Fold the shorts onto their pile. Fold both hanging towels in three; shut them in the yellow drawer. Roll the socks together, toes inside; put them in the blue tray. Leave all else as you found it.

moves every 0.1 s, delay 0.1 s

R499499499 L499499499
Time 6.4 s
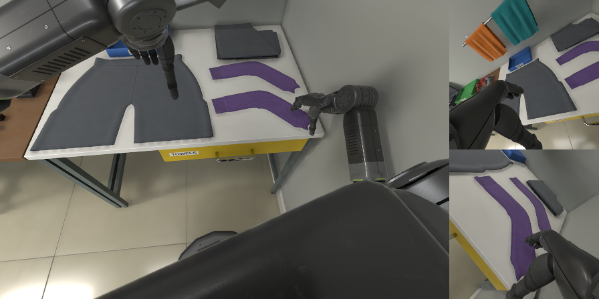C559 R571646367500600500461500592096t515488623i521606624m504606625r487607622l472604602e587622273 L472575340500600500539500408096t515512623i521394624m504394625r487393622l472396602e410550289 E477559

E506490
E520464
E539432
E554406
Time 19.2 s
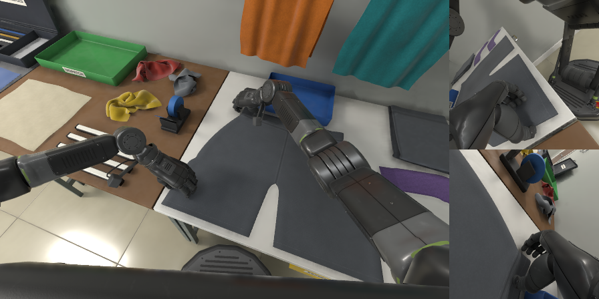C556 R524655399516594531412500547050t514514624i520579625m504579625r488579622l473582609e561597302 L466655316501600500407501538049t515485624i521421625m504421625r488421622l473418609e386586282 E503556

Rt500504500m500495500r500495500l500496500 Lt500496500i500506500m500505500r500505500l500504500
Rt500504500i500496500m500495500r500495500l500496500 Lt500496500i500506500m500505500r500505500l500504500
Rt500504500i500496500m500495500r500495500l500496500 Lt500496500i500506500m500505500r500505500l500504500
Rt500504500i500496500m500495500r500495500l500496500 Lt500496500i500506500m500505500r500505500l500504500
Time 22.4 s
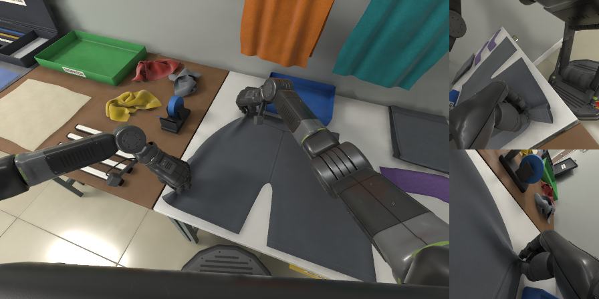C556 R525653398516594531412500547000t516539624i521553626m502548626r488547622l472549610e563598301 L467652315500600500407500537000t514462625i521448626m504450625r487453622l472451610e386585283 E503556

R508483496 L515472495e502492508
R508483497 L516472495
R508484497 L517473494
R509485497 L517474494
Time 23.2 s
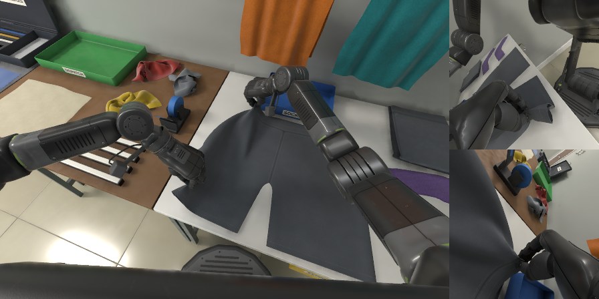C556 R532641396516594531411500546000t518539624i522554627m507549627r488547622l472549610e572599299 L480631311500600500407500538000t514462625i521448626m504449625r487453622l472451610e389581290 E503556

R511487495 L521478492500499500500
R511487495500498500500 L522479492
R512488494 L523480491500499500500
R512487494500499500500 L524480490
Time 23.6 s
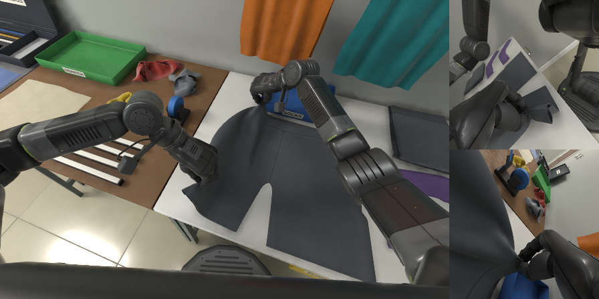C556 R536635394515594531410500544000t518539624i522554627m507549627r488547622l472549610e577598298 L489622308500600501407500536000t514462625i521448626m504449626r487453622l472451610e394580296 E503556

R512488494500499500500 L525481490
R513488494500498500500 L526482490500499500500
R513490494 L525483490e522494518
R512490495500499500500 L523485491
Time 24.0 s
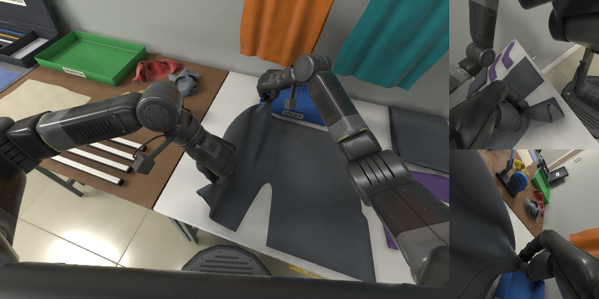C556 R541631392514594531409500542000t518539624i522554627m507549627r488547622l472549610e581598297 L499614304500600500406500535000t514462625i521448626m504449626r488453622l472451610e402579303 E503556

R509492495499499500500 L519488492
R506494497500499500500 L513491494
R503497498 L507495496
R501498498
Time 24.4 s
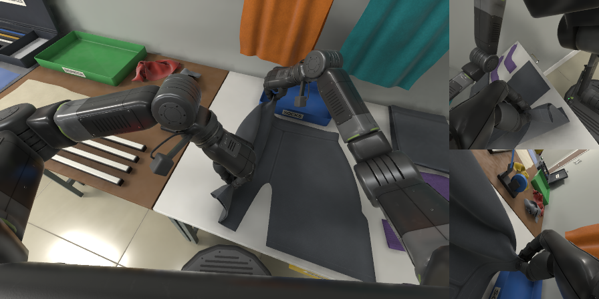C556 R545627390514594532409500541000t518539624i522554627m507549627r488547622l472549610e584597296 L507609301500600500406500535000t514462625i521448626m504449626r488453622l472451610e410577309 E503556

L500499499500499500500
hold
hold
L500499499
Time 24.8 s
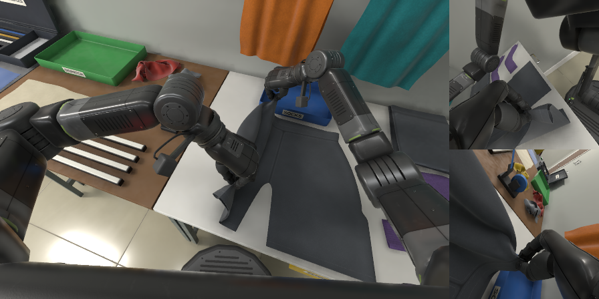C556 R546627390514594532409500541000t518539624i522554627m507549627r488547622l472549610e585597296 L508608301500600500406500534000t514462625i521448626m504449626r488453622l472451610e411577309 E503556

hold
hold
R499499500
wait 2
R500498499
hold
B499495500
B495483500
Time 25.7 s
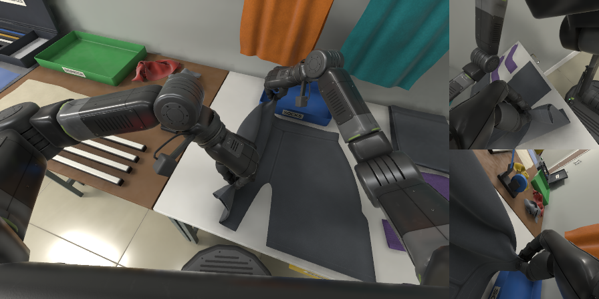C556 R545627390514594532409500541000t518539624i522554627m507549627r488547622l472549610e584597296 L508608301500600500406500534000t514462625i521448626m504449626r488453622l472451610e411577309 E503556

B490469500
L506499496 B486456499
R507499497500500501500 B483448499
R504499498 L503499498 B482445499
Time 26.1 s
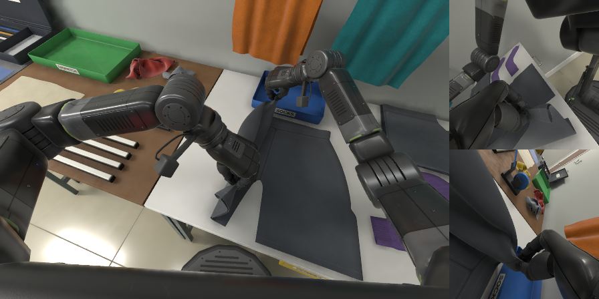C556 R547627390515594531409500541000t518539624i522554627m507549627r488547622l472549610e587597295 L509608300500600500406500534000t514462625i521448626m504449626r488453622l472451610e414577309 E503556

B482446500
B484451500
B487460500
B491474499
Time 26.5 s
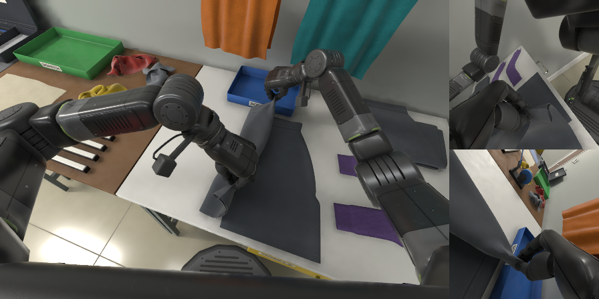C556 R545627390513594531409500541000t518539624i522554627m507549627r488547622l472549610e583597297 L507609301500600500406500534000t514462625i521448626m504449626r488453622l472451610e410577310 E503556

B496488499
hold
hold
hold
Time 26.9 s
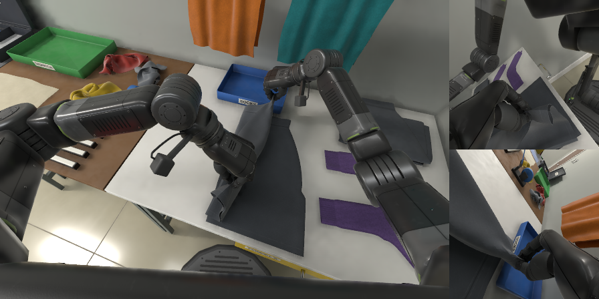C556 R544627391514594531409500541000t518539624i522554627m507549627r488547622l472549610e582597297 L506609301500600500406500534000t514462625i521448626m504449626r488453622l472451610e408577309 E503556

hold
hold
hold
hold
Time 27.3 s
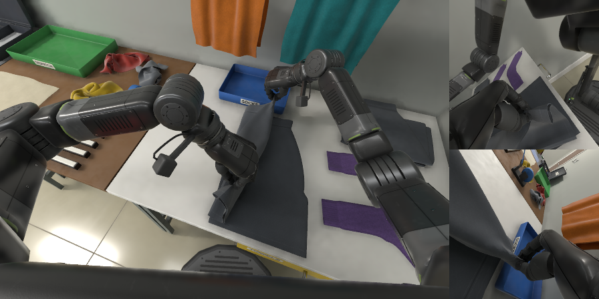C556 R545627390514594531409500541000t518539624i522554627m507549627r488547622l472549610e584597296 L508609300500600500406500534000t514462625i521448626m504449626r488453622l472451610e411577309 E503556

hold
hold
hold
hold
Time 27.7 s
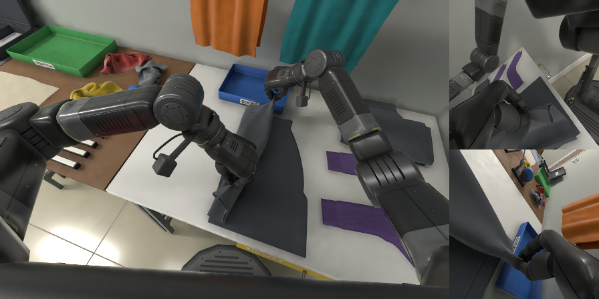C556 R546627390514594531409500541000t518539624i522554627m507549627r488547622l472549610e584597296 L508609301500600500406500534000t514462625i521448626m504449626r488453622l472451610e411577309 E503556

hold
hold
hold
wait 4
R501500499 L504501498
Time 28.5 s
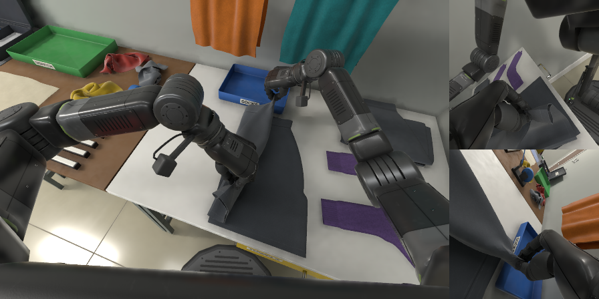C556 R545627390514594531409500541000t518539624i522554627m507549627r488547622l472549610e584597296 L508609301500600500406500534000t514462625i521448626m504449626r488453622l472451610e411577309 E503556

R502502499500499501500 L508504496
R504504498500499503500 L515508494500499500500
R506506498499498504500 L522512491
R508509498499497505500 L528517490500499500500
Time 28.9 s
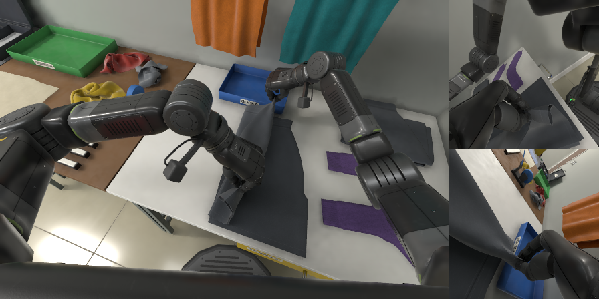C556 R547629390511594531408498539000t518539624i522554627m507549627r488547622l472549610e585598296 L512611299500600500406500533000t514462625i521448626m504449626r488453622l472451610e414579310 E503556

R509511498499497506500 L530519489
R509512498499497506500 L530521489501499500500
R509511497499497505500 L529522488501498499500
R509512497499497505500 L528523489
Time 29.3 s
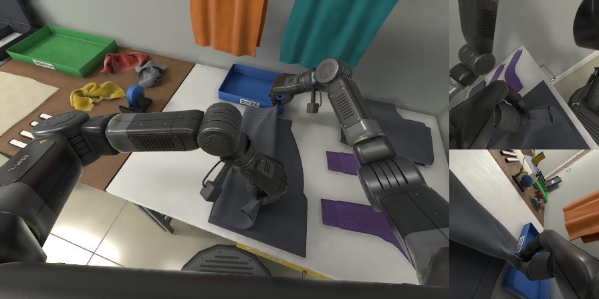C556 R550634390501595530407490535000t518539624i522554627m507549627r488547622l472549610e585599295 L525620295499600500405499532000t514462625i521448626m504449626r488453622l472451610e426585312 E503556

R509513496499498505500 L527524489500499500500
R508513496499498504500 L526525490500498500500
R509512496499498503500 L525526490
R509512496499498503500 L524527490500499499500
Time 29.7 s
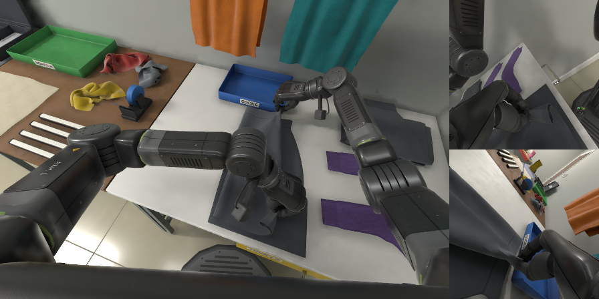C556 R554640388494596528407485532000t518539624i522554627m507549627r488547622l472549610e586600294 L537631291499600500404499529000t514462625i521448626m504449626r488453622l472451610e437592311 E503556

R509513496499498503500 L523527490501498499500
R508512496499498503500 L519526491
R507510496500498502500 L516523492
R505507497500499501500 L511516495
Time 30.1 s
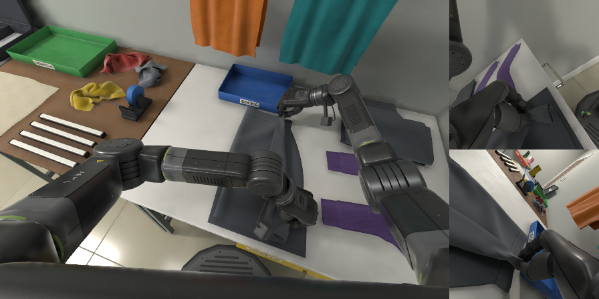C556 R557646387489596527406481530000t518539624i522554627m507549627r488547622l472549610e586600294 L546643287500600500404499528000t514462625i521448626m504449626r488453622l472451610e446599307 E503556

R503504497 L506509496500499500500
L502504498
L500500498500500499500
hold
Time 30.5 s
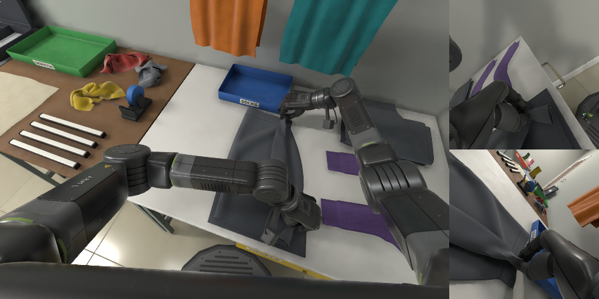C556 R559648386488596526406480529000t518539624i522554627m507549627r488547622l472549610e586600293 L549647286500600500404499527000t514462625i521448626m504449626r488453622l472451610e450601305 E503556

hold
hold
R499499499500500501500
hold
hold
